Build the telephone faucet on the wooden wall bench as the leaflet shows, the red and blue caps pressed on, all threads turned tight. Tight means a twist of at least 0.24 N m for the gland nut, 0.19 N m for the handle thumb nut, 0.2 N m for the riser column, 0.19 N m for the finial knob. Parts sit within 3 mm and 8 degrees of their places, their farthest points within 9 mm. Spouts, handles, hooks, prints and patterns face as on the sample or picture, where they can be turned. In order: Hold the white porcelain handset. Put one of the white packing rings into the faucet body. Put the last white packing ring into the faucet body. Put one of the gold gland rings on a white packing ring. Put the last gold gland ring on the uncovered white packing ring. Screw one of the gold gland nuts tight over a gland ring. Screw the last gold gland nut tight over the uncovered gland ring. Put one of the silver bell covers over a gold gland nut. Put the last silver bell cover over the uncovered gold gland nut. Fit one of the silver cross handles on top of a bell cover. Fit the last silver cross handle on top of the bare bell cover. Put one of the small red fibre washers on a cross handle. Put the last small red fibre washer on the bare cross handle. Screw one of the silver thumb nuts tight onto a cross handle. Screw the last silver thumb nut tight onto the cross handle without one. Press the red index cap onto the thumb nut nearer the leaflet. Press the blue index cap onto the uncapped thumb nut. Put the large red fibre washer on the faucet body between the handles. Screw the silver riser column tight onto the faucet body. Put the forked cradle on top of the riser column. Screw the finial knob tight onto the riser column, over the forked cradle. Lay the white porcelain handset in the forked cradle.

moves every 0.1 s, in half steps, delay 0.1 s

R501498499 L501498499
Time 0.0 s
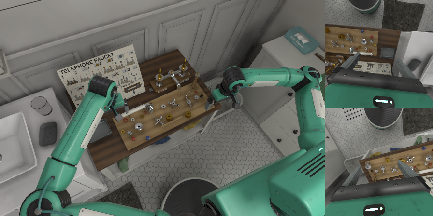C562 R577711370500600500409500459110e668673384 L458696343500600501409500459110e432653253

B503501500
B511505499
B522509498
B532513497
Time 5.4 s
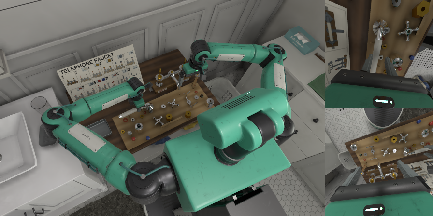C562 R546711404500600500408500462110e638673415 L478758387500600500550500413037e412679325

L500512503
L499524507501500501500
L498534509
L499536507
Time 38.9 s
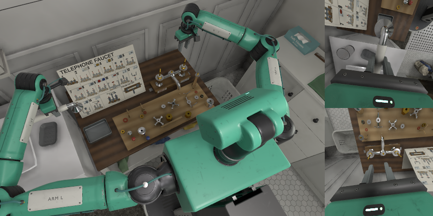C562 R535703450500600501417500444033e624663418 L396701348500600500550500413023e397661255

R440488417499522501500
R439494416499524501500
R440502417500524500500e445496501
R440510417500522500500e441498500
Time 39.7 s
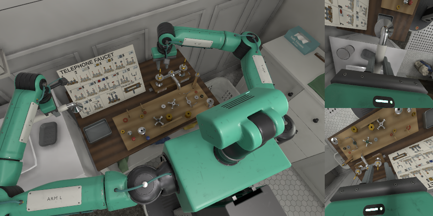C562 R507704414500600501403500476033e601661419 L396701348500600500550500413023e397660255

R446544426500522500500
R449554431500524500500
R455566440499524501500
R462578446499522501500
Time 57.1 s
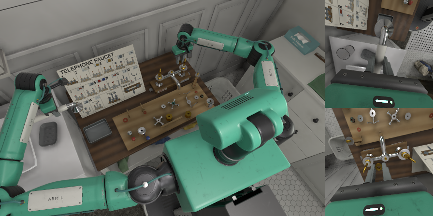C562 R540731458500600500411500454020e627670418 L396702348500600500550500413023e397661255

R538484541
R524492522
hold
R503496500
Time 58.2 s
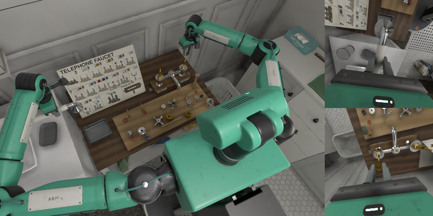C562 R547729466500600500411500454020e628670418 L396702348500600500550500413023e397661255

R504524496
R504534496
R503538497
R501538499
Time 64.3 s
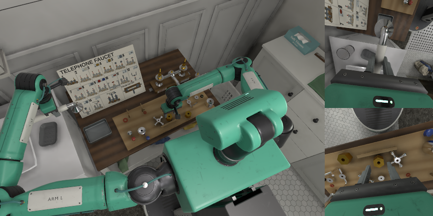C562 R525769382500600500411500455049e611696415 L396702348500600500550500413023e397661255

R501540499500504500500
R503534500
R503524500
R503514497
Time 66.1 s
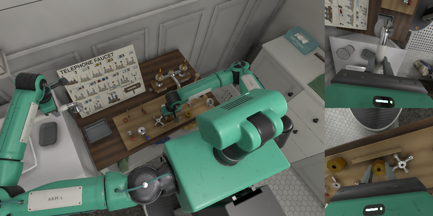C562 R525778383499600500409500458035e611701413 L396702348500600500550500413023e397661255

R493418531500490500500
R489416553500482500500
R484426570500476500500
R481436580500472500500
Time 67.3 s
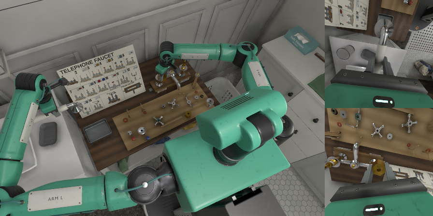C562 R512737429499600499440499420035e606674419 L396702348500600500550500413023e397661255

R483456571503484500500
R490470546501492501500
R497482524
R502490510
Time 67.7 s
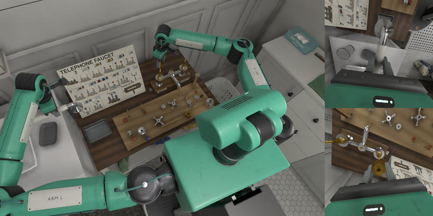C562 R508728445500600499451499413035e599669418 L396702348500600500550500413023e397661255

hold
hold
hold
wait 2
R503500497
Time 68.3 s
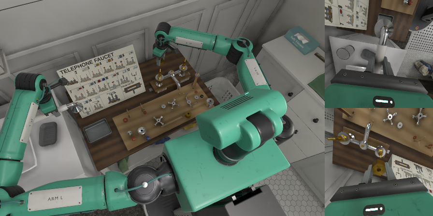C562 R507727446500600500451500413035e598669418 L396702348500600500550500413023e397661255

hold
hold
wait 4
R505500494
R505506488
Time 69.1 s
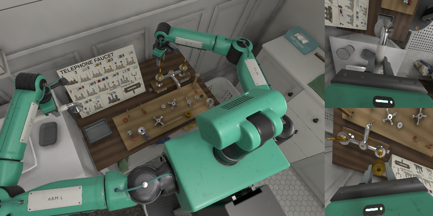C562 R507727446500600500451500413035e598669418 L396702348500600500550500413023e397661255

R506516484
R509526484
R507534490
R504538496
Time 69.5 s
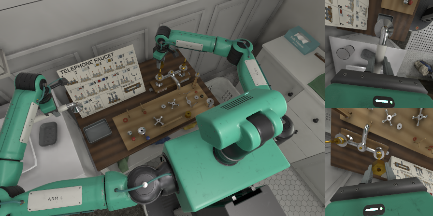C562 R508731443500600500451500413035e600671418 L396702348500600500550500413023e397661255

R503538497
R503536497
R503538497
R503538500
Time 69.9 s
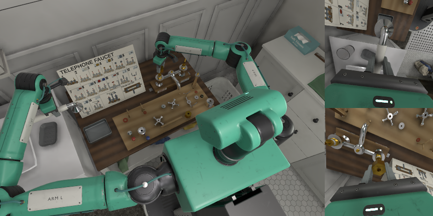C562 R508740443500600500451500413035e599676418 L396702348500600500550500413023e397661255

R503538500
R504538498
R503532497
R503526497
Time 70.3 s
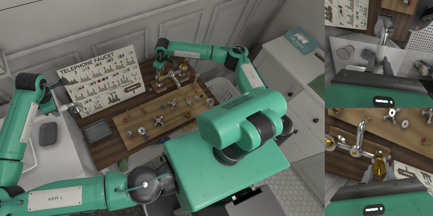C562 R508749443500600500451500413035e599680417 L396702348500600500550500413023e397661255

R501518499
R503510500
hold
hold
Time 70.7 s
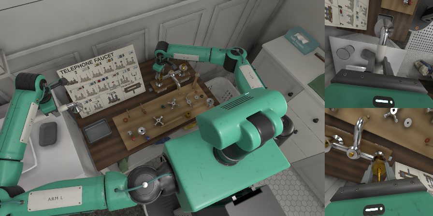C562 R508754443500600500452500413035e598682417 L396701348500600500550501413023e397661255

hold
R503504497500550500500
R504504498500600500500
R504504498500614500500
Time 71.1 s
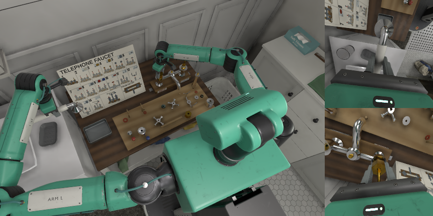C562 R508754443500600500439500421035e598683417 L396702348500600500550500413023e397661255

R504504498500616500500
R504504498499618499500
R504504498499618499500
R504502498499616499500
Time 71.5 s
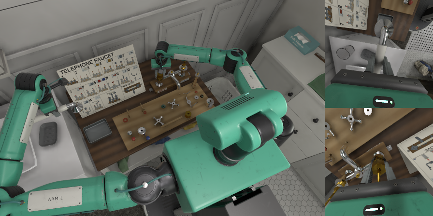C562 R508754443500600501400500497035e598684417 L396702348500600500550500413023e397661255

R504502498499616499500
R504502498499618499500
R504502498497618500500
R504502498497616500500
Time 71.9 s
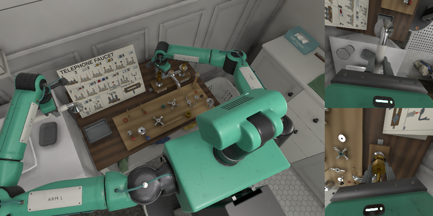C562 R508754443500600501443499582035e599686416 L396702348500600500550500413023e397661255

R504500498497618500500
R504500498497618500500
R504500498497616500500
R504500498499616501500
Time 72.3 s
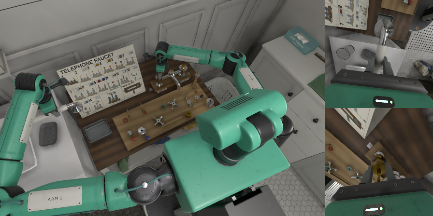C562 R508754443500600501517499599035e599688416 L396702348500600500550500413023e397661255

R504500498499616501500
R504498498499616501500
R504498498499616501500
R504498498499614501500
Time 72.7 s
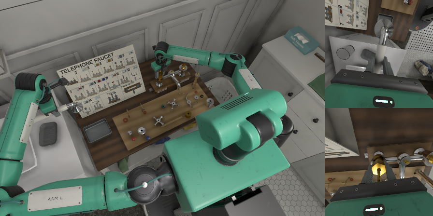C562 R508754443501600501592499539035e598691415 L396702348500600500550500413023e397661255

R504498498499616501500
R504498498500614503500
R504496498500616503500
R503496500500616503500
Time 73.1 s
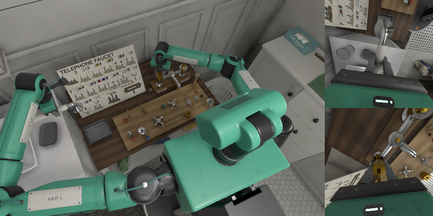C562 R508754443501600500593499464035e598693414 L396702348500600500550500413023e397661255

R503496500500616503500
R504496501501616501500
R504496501500608500500
R504496501500566500500e494502497
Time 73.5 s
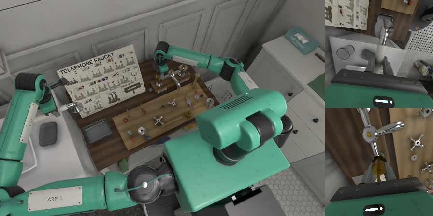C562 R508754443500600500521500402035e598698413 L396701348500600500550500413023e397661255

R504494501500522500500
hold
hold
R504496501500498500512
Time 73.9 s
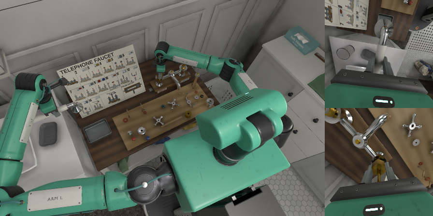C562 R508754443500600500501500400035e598698413 L396702348500600500550500413023e397661255

hold
hold
hold
R503498497500492500500
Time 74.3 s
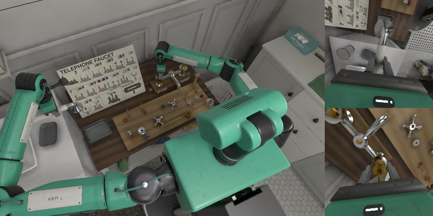C562 R508754443500600500501500400047e598697413 L396701348500600500550500413023e397661255

R503498497501452501500
R503498497501408501500
R504496498500390500500
R503498500500386500500
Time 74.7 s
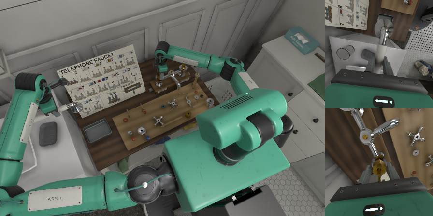C562 R508754443500600500537500407047e599696414 L396702348500600500550500413023e397661255

R501498499500386500500
R503498497500386500500
R503496497501388501500
R504496498500386503500
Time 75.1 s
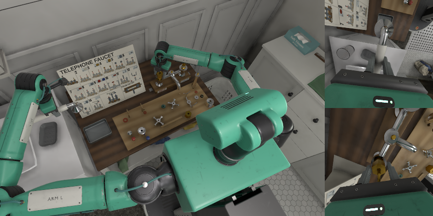C562 R508754443500600500595500469047e598693415 L396702348500600500550500413023e397661255

R503498500500386500500
R501498499500388500500
R501498499499388501500
R504498498501386501500
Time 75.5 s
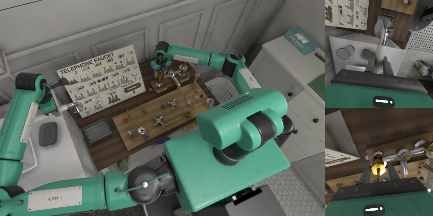C562 R508754443500600500579500561047e598689416 L396702348500600500550500413023e397661255

R503498497501386501500
R503498497500386500500
R501498499499386501500
R503496500499386501500
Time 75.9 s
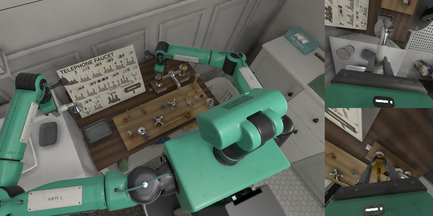C562 R508754443500600500504500600047e598687416 L396702348500600500550500413023e397661255

R504498498501386501500
R504498498501386501500
R503498497500386500500
R501498499500386500500
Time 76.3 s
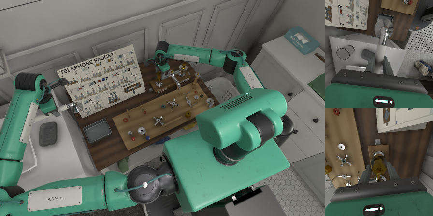C562 R508754443500600500434500575047e599685417 L396702348500600500550500413023e397661255

R501498499499386501500
R503496500499388501500
R504496498501386501500
R503498497501394501500
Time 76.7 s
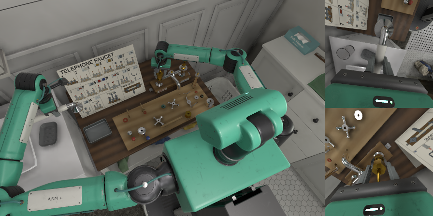C562 R508754443500600500400500497047e598683417 L396702348500600500550500413023e397661255

R503498497500434500500
R503498497500478500500
hold
R503498500
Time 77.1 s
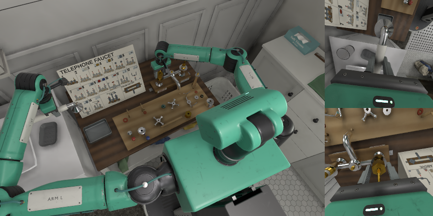C562 R508754443500600500414500448047e598683417 L396702348500600500550500413023e397661255

R503498500500500500460
R504498498500500500460
R504498498500500500460
R504498498500500500490
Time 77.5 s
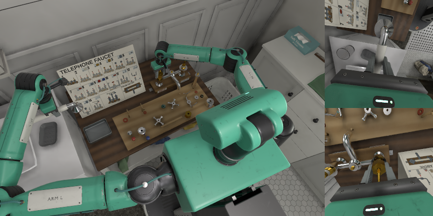C562 R508754443500600500414500448035e598683417 L396702348500600500550500413023e397661255

R504498498500508500490
R504498498500550500490
R504498498499592499500
R504498498499610499500
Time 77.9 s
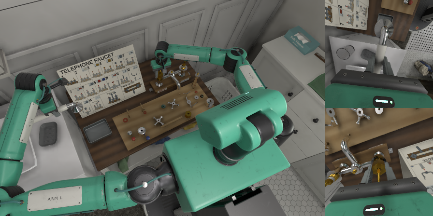C562 R508754443500600500404500473035e598683417 L396702348500600500550500413023e397661255

R504498498499612499500
R504498498499612499500
R504500501499614499500
R506500500499614499500
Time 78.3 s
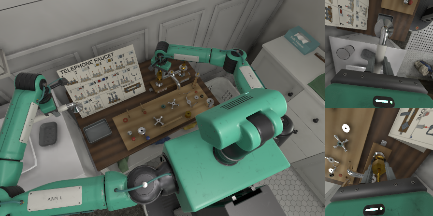C562 R508754443500600501417499555035e599684417 L396702348500600500550500413023e397661255

R506500500499614499500
R506500500499614499500
R506500500499614499500
R506500500497612500500
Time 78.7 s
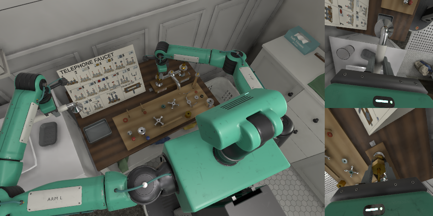C562 R508754443500600501489499599035e599686416 L396702348500600500550500413023e397661255

R506500500497612500500
R506500500497614500500
R506500500497614500500
R506500500497612500500
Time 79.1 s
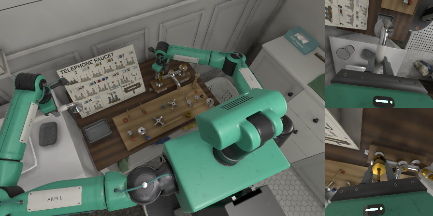C562 R508754443500600501569499573035e599688416 L396702348500600500550500413023e397661255

R506500500497614500500
R506500500497614500500
R504500501497614500500
R504500501497614500500
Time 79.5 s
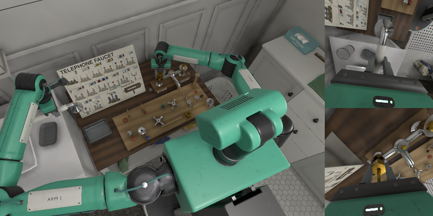C562 R508754443501600501600499494035e598691415 L396702348500600500550500413023e397661255

R504500501499614501500
R504500501499614501500
R504500501499612501500
R504500501499614501500
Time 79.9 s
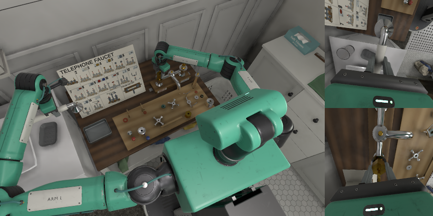C562 R508754443501600500560500420035e598694414 L396702348500600500550500413023e397661255

R504500501499606501500
R504500501499566501500
hold
hold
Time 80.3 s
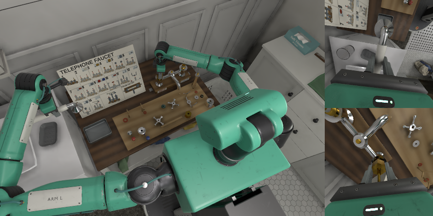C562 R508754443501600500502500400035e598697413 L396702348500600500550500413023e397661255

hold
R504500501499500501512
hold
R504500501
hold
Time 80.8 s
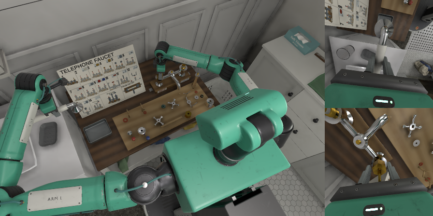C562 R509755443500600500501500400047e598697413 L396702348500600500550500413023e397661255

R503498497501472501500
R501498496501426501500
R503498497500398500500
R503498500500388500500
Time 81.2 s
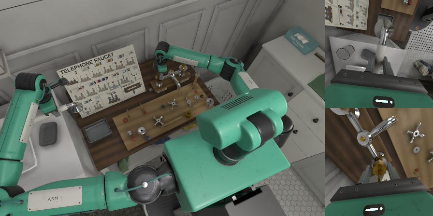C562 R508755443500600500528500404047e598696414 L396702348500600500550500413023e397661255

R503496500500386503500
R503498500500386503500
R503498497500386500500
R503496497500386500500
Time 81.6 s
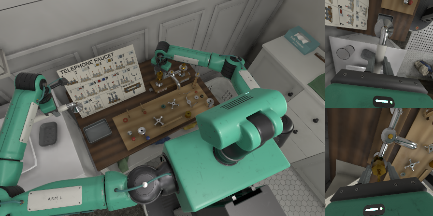C562 R509755443500600500591500459047e599693415 L396702348500600500550500413023e397661255

R501498499501386501500
R501500499500386503500
R503498497499386501500
R504496498501388501500
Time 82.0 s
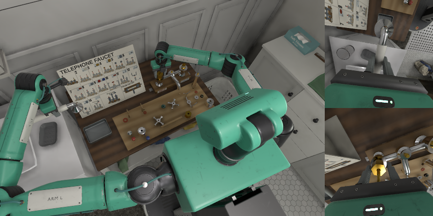C562 R508755443500600500590500544047e598690415 L396702348500600500550500413023e397661255

R501496499501388501500
R504498498500388500500
R504498498499386501500
R503498500499384501500
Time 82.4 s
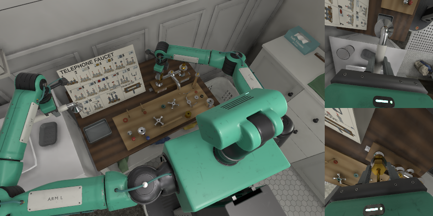C562 R508755443500600500525500597047e598688416 L396702348500600500550500413023e397661255

R501498499500386503500
R501498499500388503500
R504498498500388500500
R503498497500386500500
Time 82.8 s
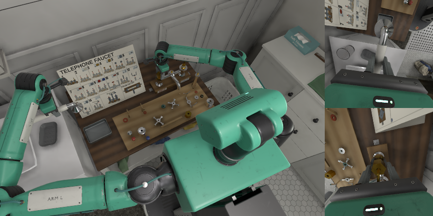C562 R508754443500600500442500581047e598686416 L396702348500600500550500413023e397661255

R503498497500384503500
R501498499500386503500
R503498500501388501500
R504498498500386500500
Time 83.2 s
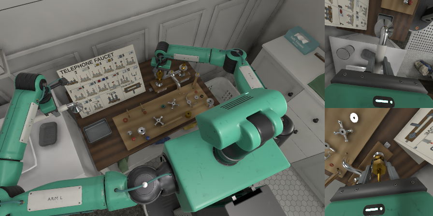C562 R508755443500600500400500508047e598684417 L396702348500600500550500413023e397661255

R504498498500410500500
R501498499500458500500
hold
hold
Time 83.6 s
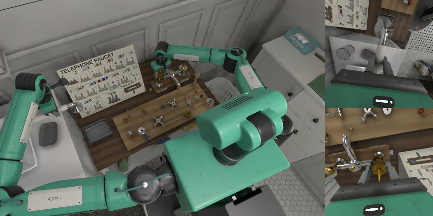C562 R508755443500600500415500448047e598683417 L396702348500600500550500413023e397661255

R504498498
hold
R504498498500500500460
R503498497500500500460
R503498497500500500460
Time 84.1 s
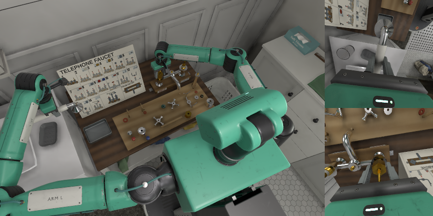C562 R508755443500600500415500448036e598683417 L396702348500600500550500413023e397661255

R504498498500500500490
R504498498500508500490
R504498498501550501490
R504498498500592500500
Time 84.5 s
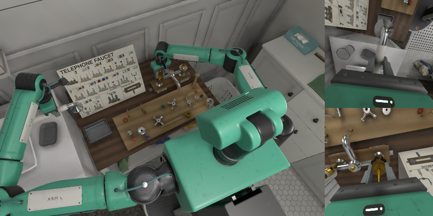C562 R508755443500600500407500463035e598683417 L396702348500600500550500413023e397661255

R504498498500610500500
R504498498500614500500
R504498498500614500500
R504498498500614500500
